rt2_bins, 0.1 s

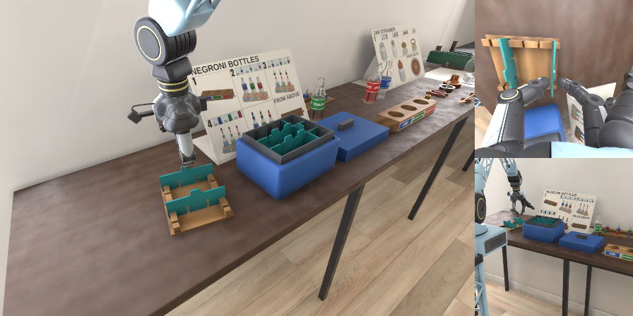R 790 265 106, 12 -3 -99, 97 -22 12, 14, tips 0 -19 176, 30 125 157, 0 18 178, -30 119 162. Camera 281 448 452, 69 -46 -56, -57 -82 -3

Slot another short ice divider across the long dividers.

0 129 128 126 128 128 128 231 128 128 128 128 128 128 128 128 128 128 128 128
